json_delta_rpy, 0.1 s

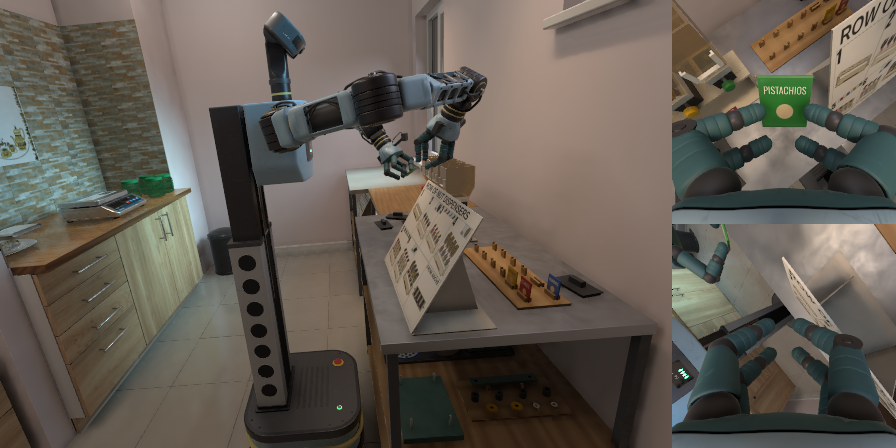R 460 -139 339, -36 36 -86, 59 -62 -51, 17, tips 19 -17 131, 19 17 131, -19 17 131, -19 -17 131. L 441 53 257, 48 -38 -79, -61 -79 0, 32, tips 19 24 109, 19 -23 109, -19 -20 107, -19 19 107. Base. Camera 196 -1145 494, -1 95 -30, 100 -2 -9

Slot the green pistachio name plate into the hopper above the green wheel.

{"right": {"position": {"x": 8.7, "y": 13.9, "z": 1.0}, "rotation": {"roll": 1.3, "pitch": 0.8, "yaw": -2.0}}, "left": {"position": {"x": 3.0, "y": 0.8, "z": 12.3}, "rotation": {"roll": -1.3, "pitch": -1.6, "yaw": -3.5}, "grip": 0.15, "index": {"index_x": 0.0, "index_y": 0.8, "index_z": -1.4}}}
